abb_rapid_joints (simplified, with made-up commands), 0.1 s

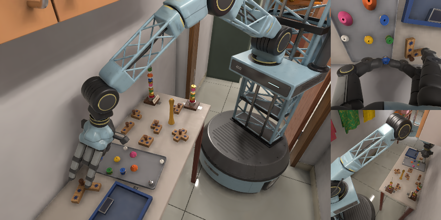R joints -3 56 0 65 -8 47 -29, 970 20 750, 20 -8 -98, 80 59 12, 14, tips 0 -20 158, 30 101 174, 0 17 160, -30 101 174. Torso joints 349. Base. Camera 1022 551 1357, -42 -65 -63, -84 55 -1
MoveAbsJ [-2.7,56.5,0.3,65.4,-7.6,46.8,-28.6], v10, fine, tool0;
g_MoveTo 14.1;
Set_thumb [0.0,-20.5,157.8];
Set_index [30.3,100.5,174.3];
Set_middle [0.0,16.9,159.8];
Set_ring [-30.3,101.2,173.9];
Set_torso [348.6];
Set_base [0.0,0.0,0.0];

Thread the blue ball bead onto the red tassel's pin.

MoveAbsJ [-4.3,49.6,-2.5,76.6,-6.9,43.3,-21.6], v500, fine, tool0;
g_MoveTo 0.0;
Set_thumb [0.0,-17.3,155.9];
Set_index [30.3,100.4,174.4];
Set_middle [0.0,10.7,157.0];
Set_ring [-30.3,99.2,174.9];
